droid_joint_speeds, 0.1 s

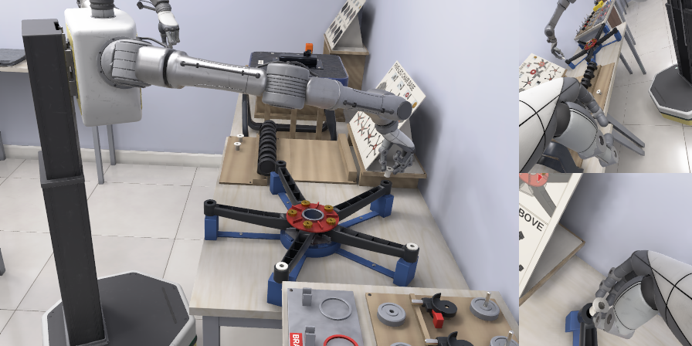R joints 75 55 -89 46 -84 46 -151, 804 -400 939, -11 14 -98, 94 -32 -15, 18, tips 15 32 134, 26 67 136, 7 66 135, -11 47 60. L joints 78 119 -89 103 145 -77 -90, 365 579 1092, 0 0 -100, -17 99 0, 4, tips 17 -36 122, 19 -66 124, 7 -47 80, -11 -43 71. Torso joints 761. Base. Camera -117 -1516 1620, 36 81 -46, 92 -38 4

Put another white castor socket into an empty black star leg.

[-0.05, -0.01, -0.02, 0.05, -0.04, -0.07, 0.07, 0.97, 0.000, 0.000, 0.000, 0.000, 0.000, 0.000, 0.000, 0.000, 0.000, 0.000, 0.000, 0.000, 0.00, 0.00, 0.00, 0.00, 0.00, 0.00, 0.00, 0.96, 0.000, 0.000, 0.000, 0.000, 0.000, 0.000, 0.000, 0.000, 0.000, 0.000, 0.000, 0.000, 0.000, 0.000, 0.000, 0.00]
